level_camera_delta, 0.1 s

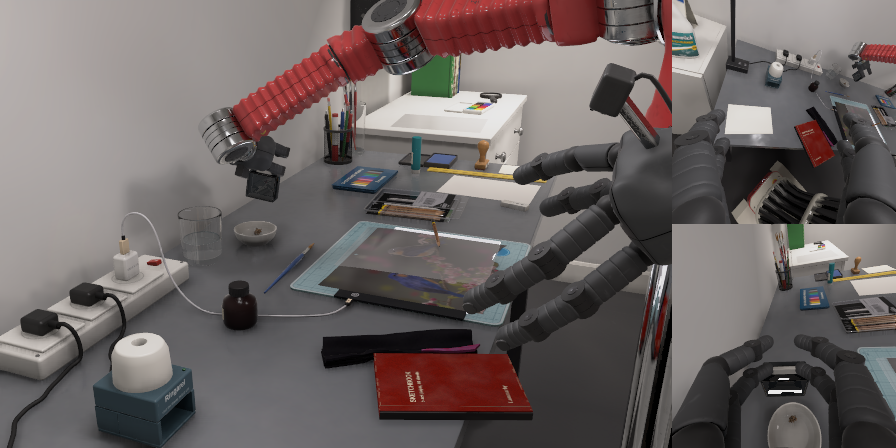R -139 356 1331, 18 41 89, 95 14 -26, 22, tips 18 -19 146, 18 19 146, -18 21 147, -18 -21 147. L 139 194 476, -63 57 53, 40 -34 85, 126, tips 18 74 147, 18 -74 147, -18 -74 147, -18 74 147. Camera 1264, 0 35 94, 100 0 0

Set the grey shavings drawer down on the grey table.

R507502514484509503501t500500500i500500500m500464481r500536481 L500500500
